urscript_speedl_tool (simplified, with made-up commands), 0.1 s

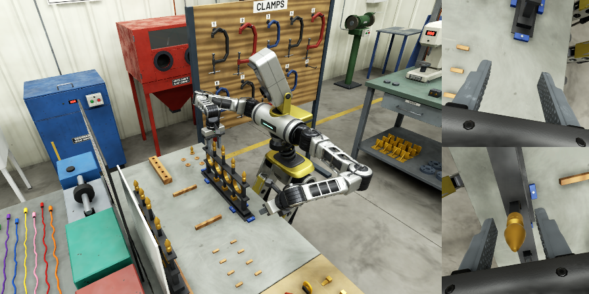R -67 775 1227, 0 100 0, -86 0 -51, 45. L 156 813 813, -31 79 53, 86 0 51, 55. Base. Camera 1019, -2 53 85, 100 4 0

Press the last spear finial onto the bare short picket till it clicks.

right: speedl(in_tool([-0.036, 0.000, -0.082, 0.00, 0.00, 0.00]), a=5)
right: rq_move(151)
left: speedl(in_tool([0.000, 0.000, 0.000, 0.00, 0.00, 0.00]), a=5)
left: rq_move(128)
set_base([0.000, 0.000, 0.00])
